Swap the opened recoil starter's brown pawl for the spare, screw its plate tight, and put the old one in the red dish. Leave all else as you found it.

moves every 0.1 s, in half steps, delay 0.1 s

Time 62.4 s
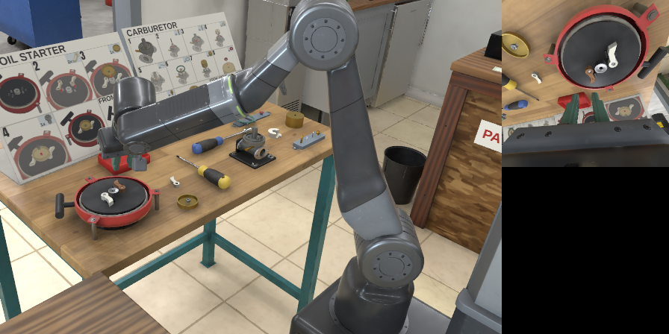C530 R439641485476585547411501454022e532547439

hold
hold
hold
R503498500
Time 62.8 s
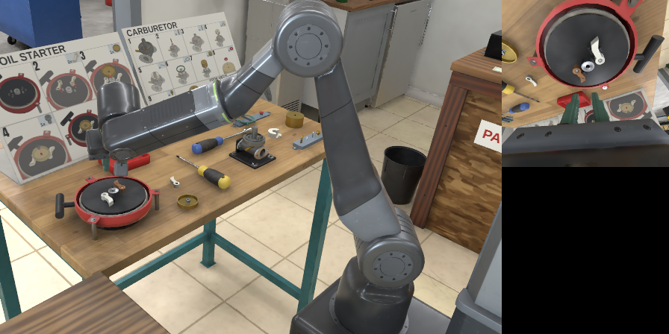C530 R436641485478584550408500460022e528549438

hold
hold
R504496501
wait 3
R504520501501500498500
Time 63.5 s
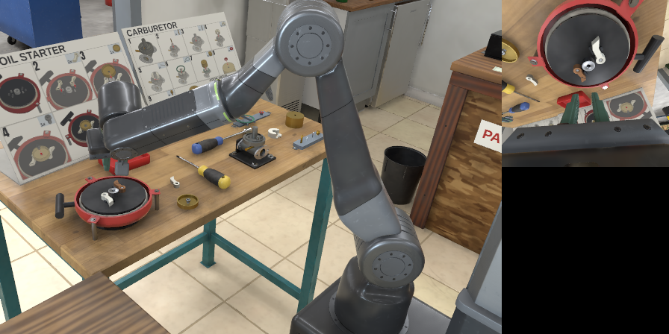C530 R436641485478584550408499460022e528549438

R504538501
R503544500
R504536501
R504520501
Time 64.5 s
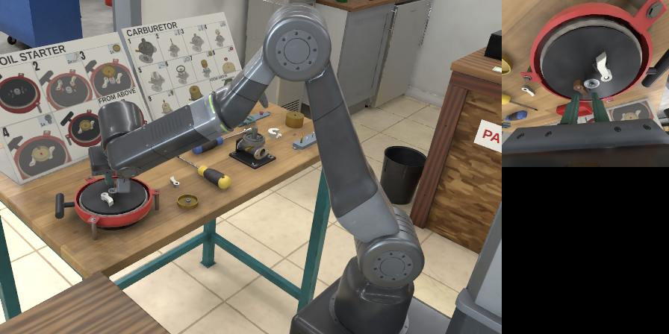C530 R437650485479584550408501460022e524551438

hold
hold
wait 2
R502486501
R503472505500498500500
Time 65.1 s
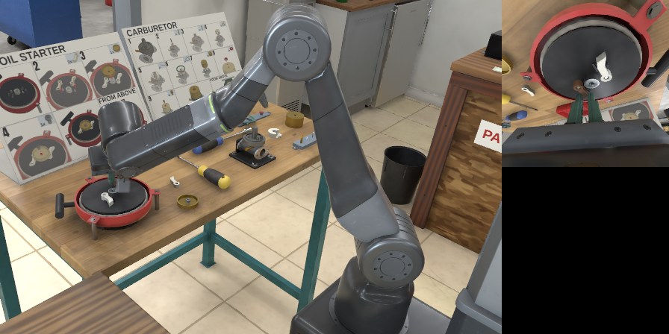C530 R437650485479584550408501460009e524551438

R506466525498494499500
R510470552497490500500
R514484578497484500500
R516498595498480499500
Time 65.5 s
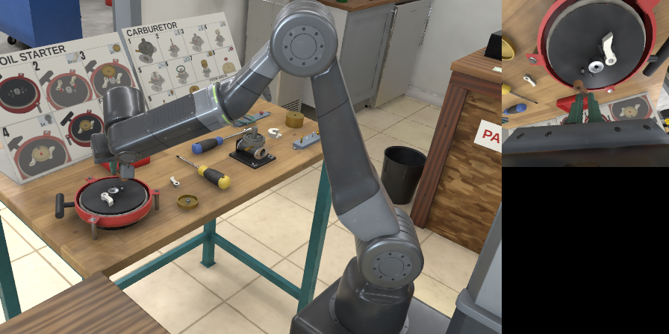C530 R437645490477584548410500456009e527549441

R516508602500478500500
R516514602500478500500
R516516602500478500500
R516518602500478500500
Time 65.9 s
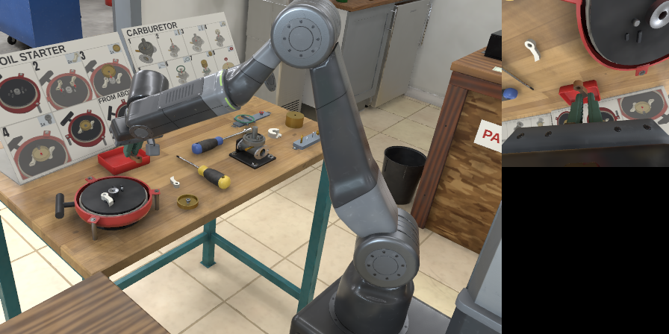C530 R440646512470585543418500443008e528550450

R517518601500478503500
R517520598500478503500
R514520591502480501500
R513520580503482500500
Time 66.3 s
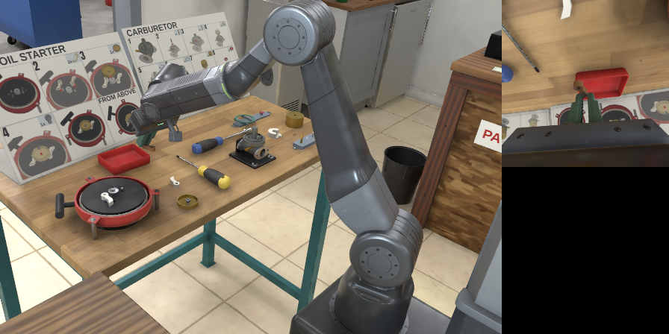C530 R443650533462585537429499430008e527553462

R509516559502486501500
R509512540502490501500
R506512531502494501500
R506516528502494501500
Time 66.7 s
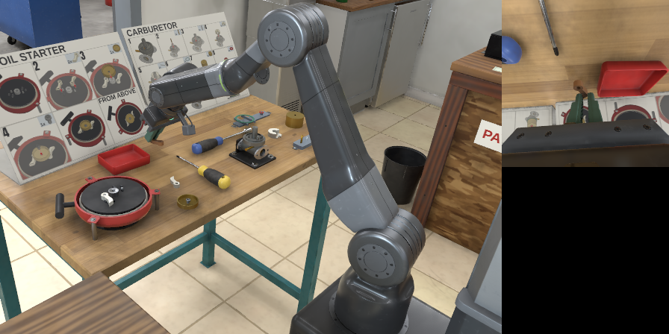C530 R445654547458584534437500423008e525557471

R506520525502494501500
R505524519500496500500
R502528510500498500500
R502526504500498500514
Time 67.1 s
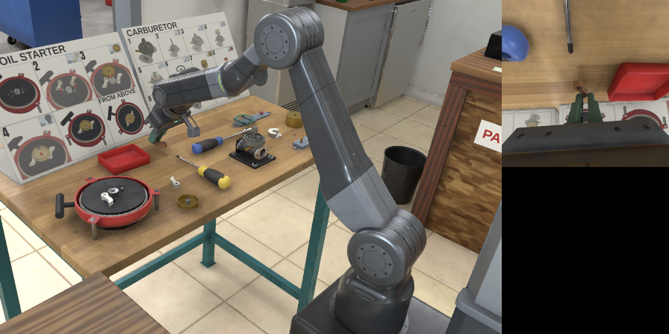C530 R446659552456584533440500420008e524560475

R503516500500500500500
R501504498
hold
hold
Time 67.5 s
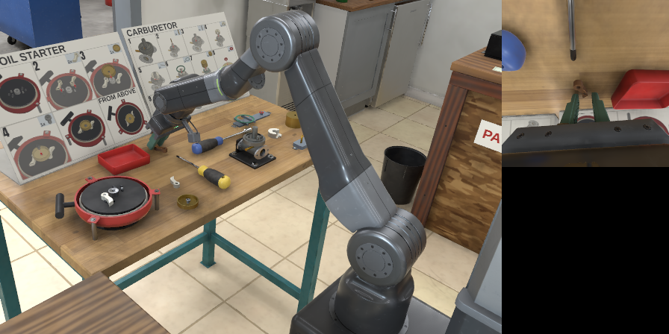C530 R446663553456584532440500420022e522562476

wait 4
R501500498
hold
hold
hold
R501484498
R504470495
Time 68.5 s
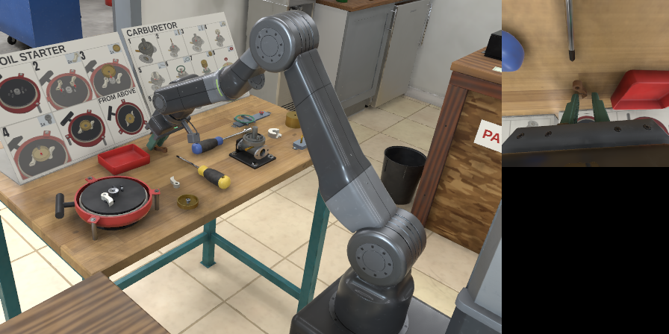C530 R446663553456584532440500420022e522562476

R512458479493506497500
R519460457485512490500
R529468431476520486500
R541482410468528479500
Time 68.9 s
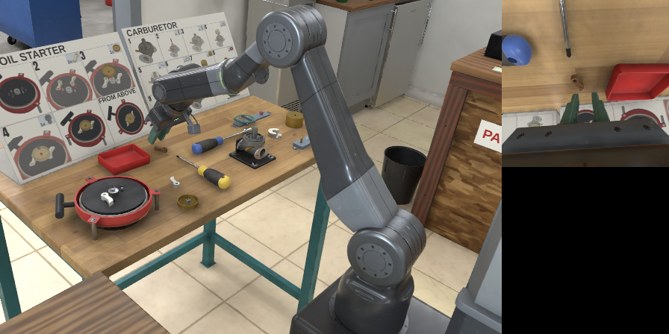C530 R448656549460587530437497423022e525558473

R547492399466532475500
R547498397467532474500
R547500399470532473500
R546498404473530473500
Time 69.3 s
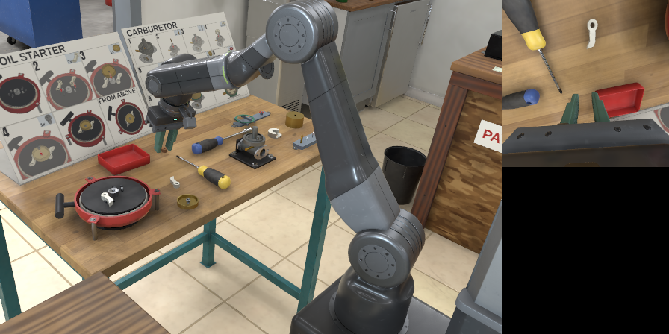C530 R457654529480597515420493440022e529553465

R538500420479526475500
R527498444484518482500
R514500470490510490500
hold
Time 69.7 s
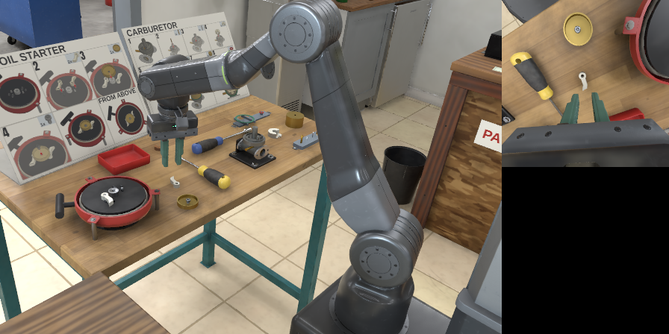C530 R465653511499600501410500457022e529551460

hold
hold
R503514500
R503530500
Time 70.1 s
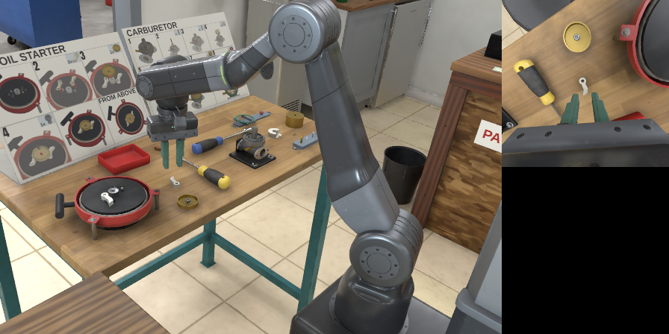C530 R465654511500600500409500458022e529551460

R501536498
R501532498500498500500
R503530500
R503526500
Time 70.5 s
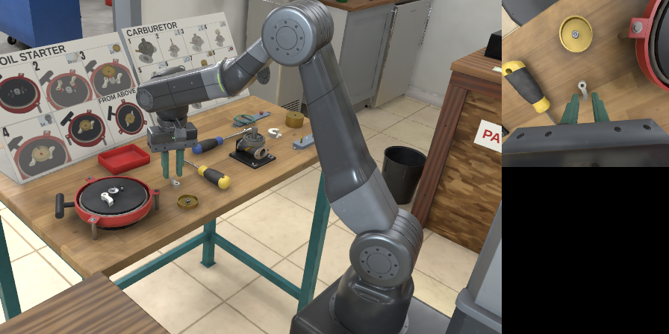C530 R465661511500600500410500457022e526553461

R503514500
hold
hold
R501498498500500500478
hold
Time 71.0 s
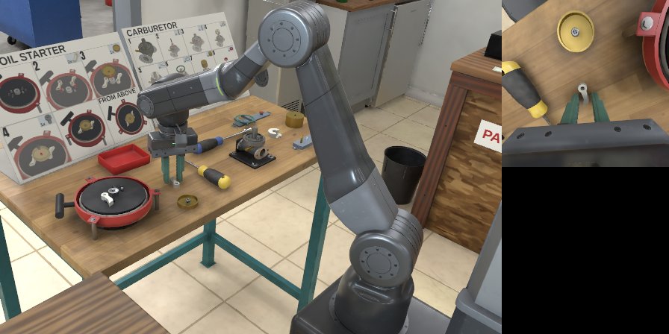C530 R465664511500600500410500457022e525554462

hold
hold
hold
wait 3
R503492500
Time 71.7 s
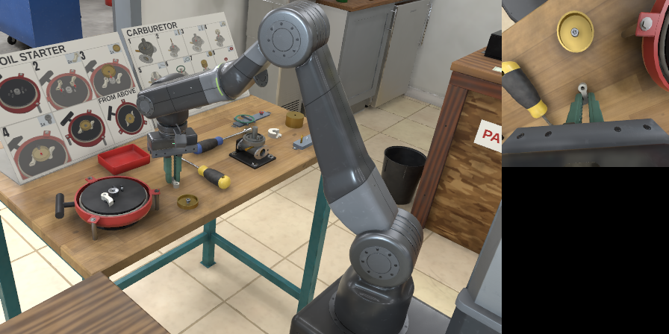C530 R465664511500600500410500457010e525554462

R503480500
R501460498
R498440496
R490420490
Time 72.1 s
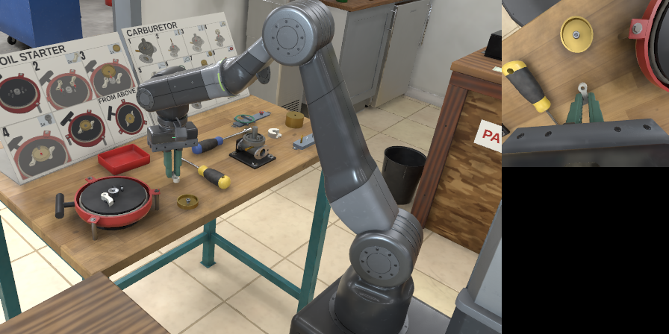C530 R465658511500600500410500457010e527553461

R481412479500496500500
R464422461500492500500
R448444446500490500500
R437474434500490500500
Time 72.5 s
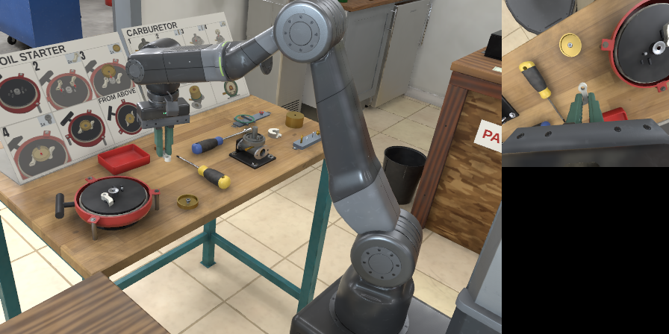C530 R459642505500600500411500454010e530550457

R432498428499488502500
R432510428499488502500
R436514433500490500500
R448510446500490500500
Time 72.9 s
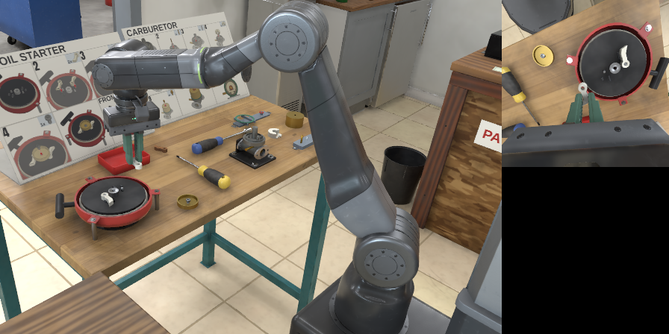C530 R444641490500600500415500447010e524552451

R464506461
R483502479499496502500
hold
hold
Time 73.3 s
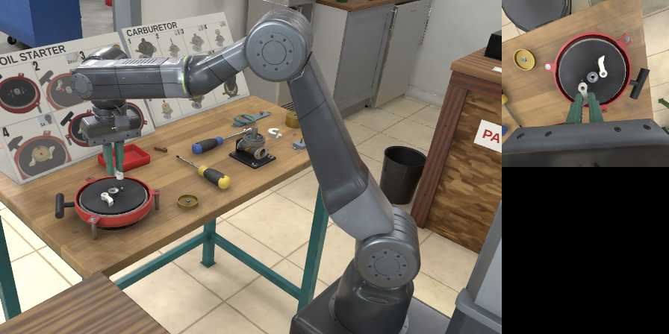C530 R437643483501600500418500443010e518555448

hold
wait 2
R503498502
hold
hold
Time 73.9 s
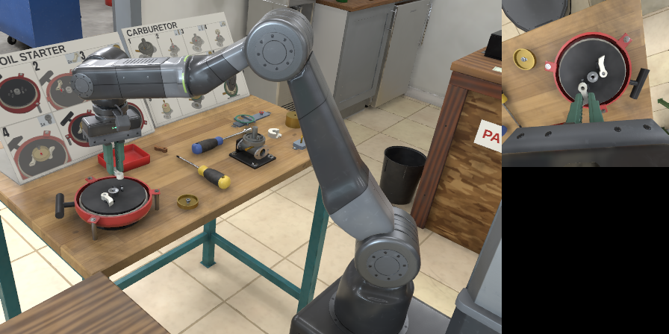C530 R437643483500600500418500443010e518555448

hold
R504500498
R507504495
R509506495500498500500
R508506496
R504508498
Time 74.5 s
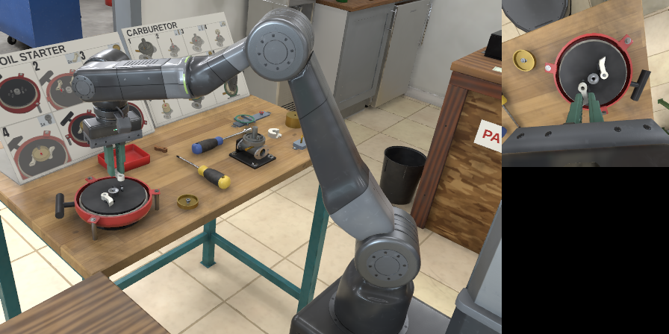C530 R438644482500600500418500442010e519555448

R501510498
R502510501
R503508500
R503508500
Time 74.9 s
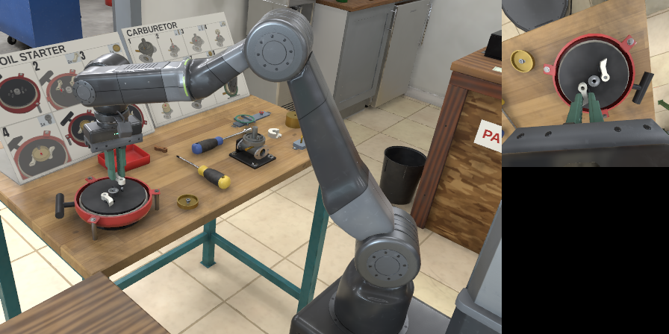C530 R438646482501600500418500442011e518555448

R503510500
R503510500
R503508500
R503508500
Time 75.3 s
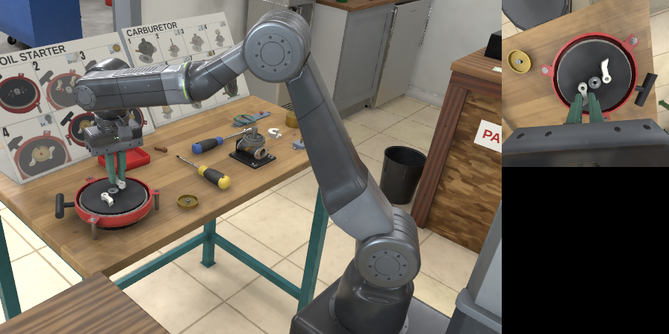C530 R438649482501600500418500442011e517556448

R502510501
R502510501
R503506500
hold
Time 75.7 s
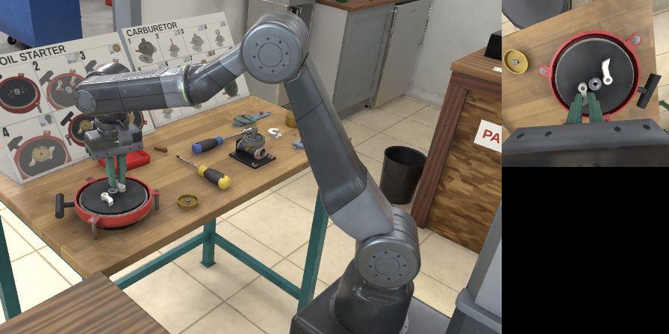C530 R438651482501600500418500442011e517556449

hold
R503500500500500500510
R503500500500500500509
hold
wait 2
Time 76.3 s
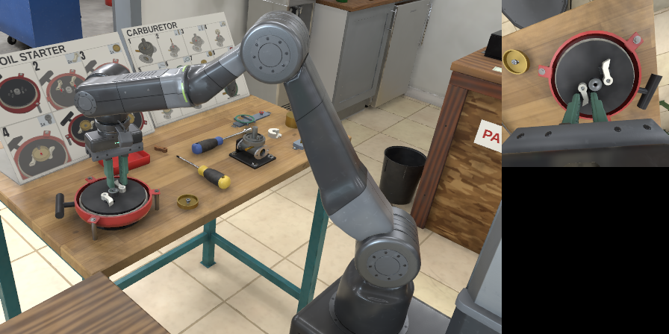C530 R438651482500600500418500442020e517556448

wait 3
R503480500
R507464501500498503540
R532454505504486511540
R558458511508474519540
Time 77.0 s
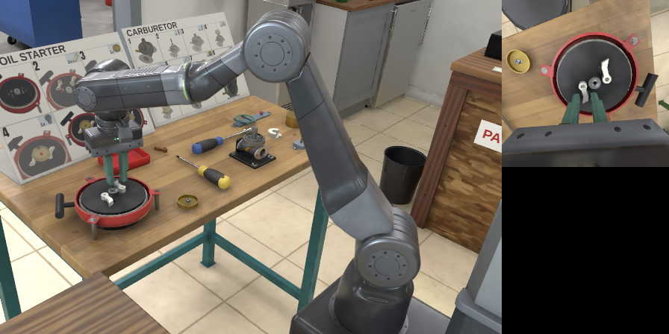C530 R439648482500600500419500442020e518555448

R584470513513464526539
R596484515517458529500
R603496516522454530500
R602506517523454529500
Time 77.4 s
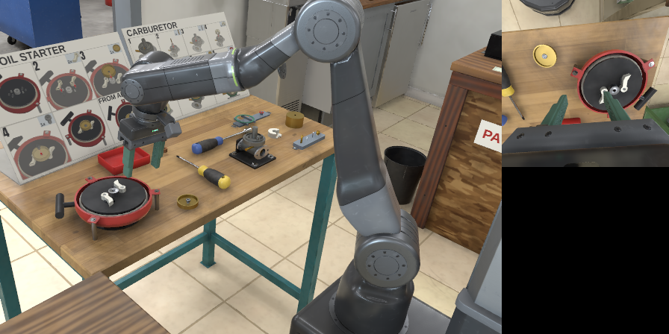C530 R454642485481598506436493423065e540544445

R591528514524460524500
R577548510522468520500
R549554506514480511500
R522548505506492505500
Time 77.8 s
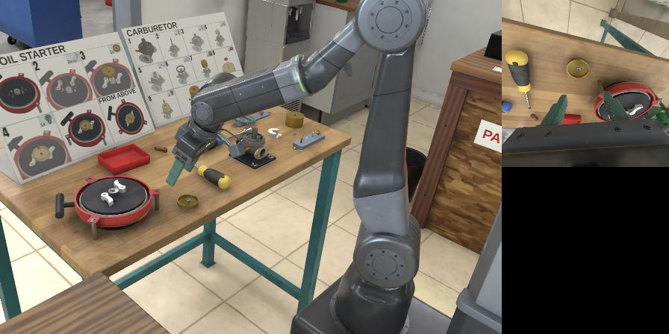C530 R473648488460591514463498407065e559538441

R506530502
R503510500
hold
hold
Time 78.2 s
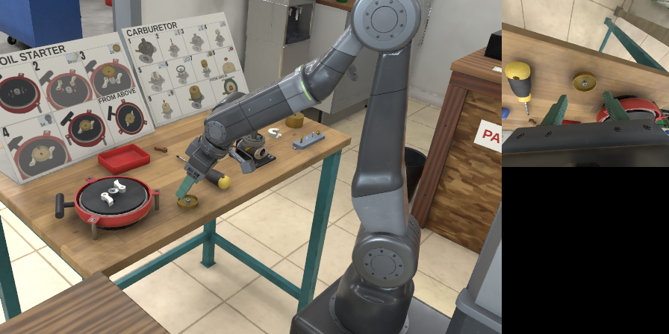C530 R476654488458589515467500406065e557538442

hold
R500500500
R497502500
hold
hold
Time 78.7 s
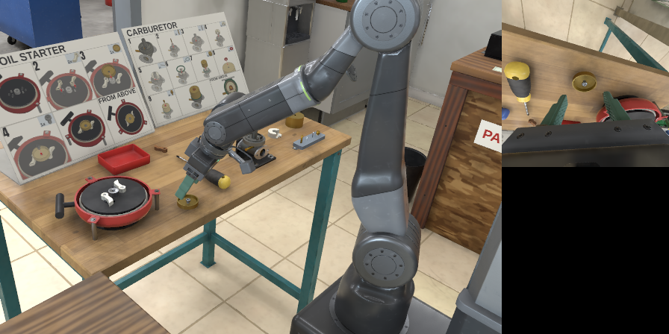C530 R476655488458590515467500406065e557539443

hold
R500518500500498500494
R500534500
R499540502
R500532500502500501500
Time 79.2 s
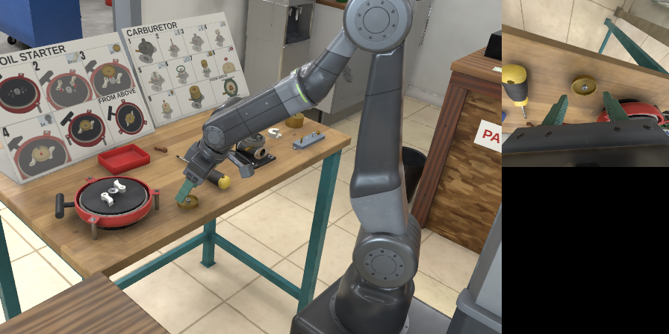C530 R476658488458590514467500405059e554539444

R501520498
hold
hold
R502498501500500500460
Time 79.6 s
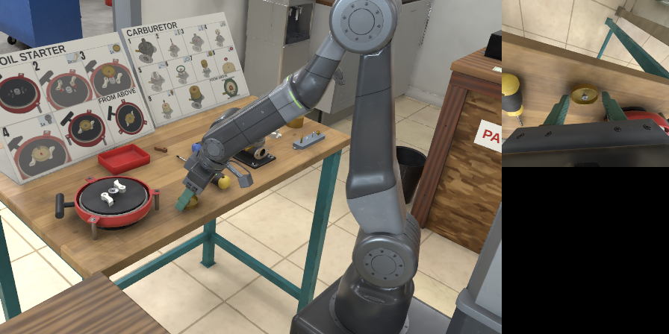C530 R476663488457589515467500405059e550540445

R502498501500500500460
R502498501500500500460
hold
R501500498500500500460
R501500498500500500490
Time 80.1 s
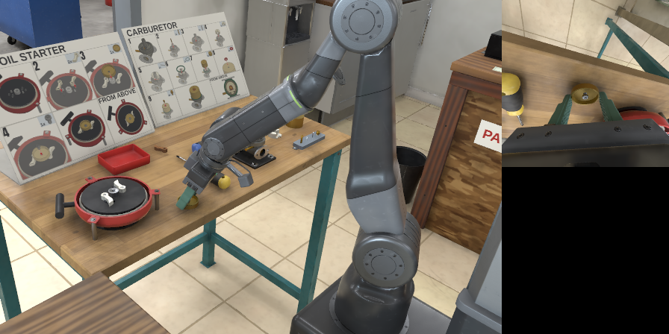C530 R476663488458589515467500405048e550540445

R501500498500500500490
R500500500500500500490
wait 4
R503490500
R503476500
R500456500
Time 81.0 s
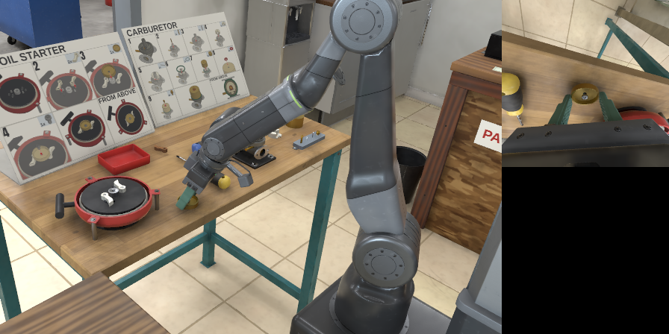C530 R476662488458589515467500405048e550540445

R494438498
R485420493500498500500
R470410489500496500500
R447422480500494500500
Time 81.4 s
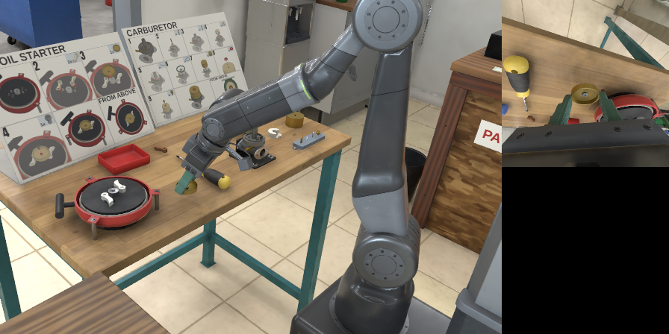C530 R474650488458589515468500405048e559538442

R424446473500490500500
R408478468500488500500
R402500465499486502500
R402512465499486502500
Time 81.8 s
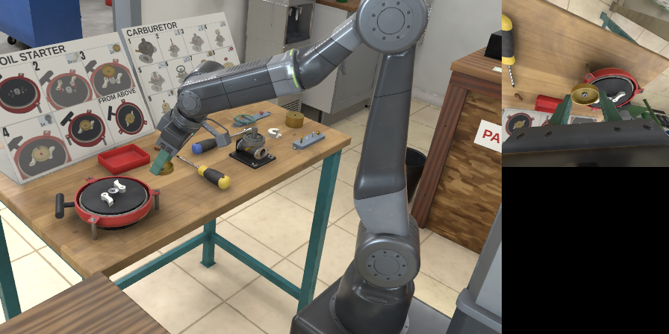C530 R459638482457590512474501403048e556539441

R408514468499488502500
R427512473499490502500
R449506480
R475502490500496500500
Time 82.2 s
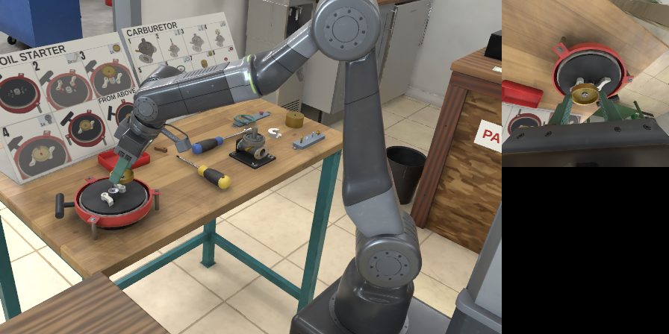C530 R440641476456590508483500402048e541543442

R494500498500498500500
hold
hold
hold
